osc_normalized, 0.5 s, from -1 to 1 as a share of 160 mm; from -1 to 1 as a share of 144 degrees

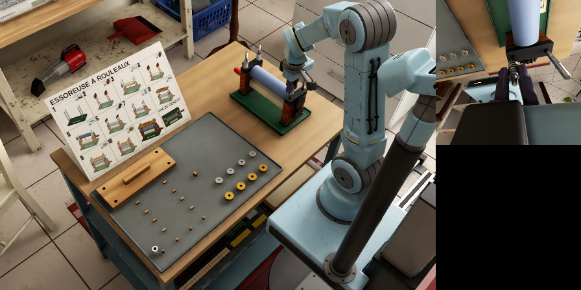R 401 -117 193, 0 0 -100, -3 -100 0, 16. Base. Camera -168 756 1168, 45 -43 -78, -69 -72 0

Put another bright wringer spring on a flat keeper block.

[0.000, 0.001, -0.146, 0.000, 0.000, 0.000, 1.00, 0.000, 0.000, 0.000]
